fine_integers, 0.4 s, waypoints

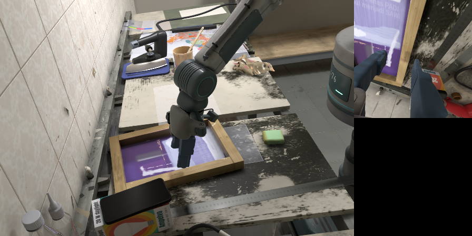R 728 325 95, 22 -2 -98, -16 99 -5, 59. Camera 711 1007 689, 2 -83 -55, -99 6 -12
72759,32458,9450,-2446,29140,-526,5927

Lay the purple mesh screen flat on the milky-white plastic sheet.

73573,32289,5472,-2436,29124,-442,5927
